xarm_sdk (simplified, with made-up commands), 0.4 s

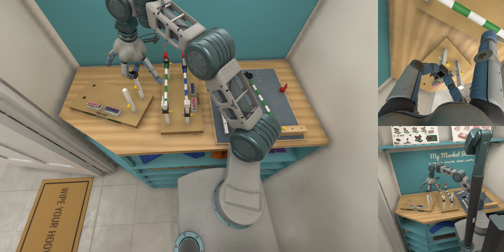R 549 357 194, 7 18 -98, -94 35 0, 20, tips 0 -19 158, 114 0 147, 0 20 157, -106 0 151. Base. Camera 7 159 673, 50 -3 -87, -5 -100 0
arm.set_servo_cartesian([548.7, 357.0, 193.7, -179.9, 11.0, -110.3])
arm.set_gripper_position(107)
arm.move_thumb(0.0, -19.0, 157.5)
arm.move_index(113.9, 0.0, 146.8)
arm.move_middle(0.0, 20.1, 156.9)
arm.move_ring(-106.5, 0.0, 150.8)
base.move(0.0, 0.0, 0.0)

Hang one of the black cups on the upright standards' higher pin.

arm.set_servo_cartesian([550.1, 357.0, 174.7, -179.9, 11.0, -110.3])
arm.set_gripper_position(27)
arm.move_thumb(0.0, -15.5, 156.1)
arm.move_index(113.9, 0.0, 146.2)
arm.move_middle(0.0, 13.9, 154.1)
base.move(0.1, 0.0, 0.0)
